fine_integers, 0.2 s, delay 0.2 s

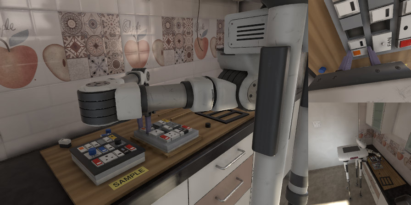R 635 27 885, 0 0 -100, -100 3 0, 44. Base. Camera 8 514 1219, 72 -64 -27, -67 -74 -7
63466,2746,88549,-21860,22553,-60,4365,0,0,0

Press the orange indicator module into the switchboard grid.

63473,2722,88623,-21886,22580,51,5865,10,-5,1
